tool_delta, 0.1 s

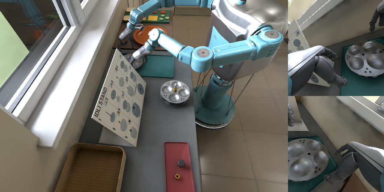R -151 733 979, 5 99 -15, -94 -1 -33, 49, tips 16 0 124, 21 93 125, 6 34 76. L -57 717 800, -6 99 14, 91 0 42, 76, tips 15 -1 124, 24 -92 125, 7 -92 126. Base. Camera 810, -3 80 60, 100 3 0

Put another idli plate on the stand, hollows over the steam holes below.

R500500500500500500499t500500500i500500500m500500500 L520486517502501493500t500500500i500500500m500500500 B500500500
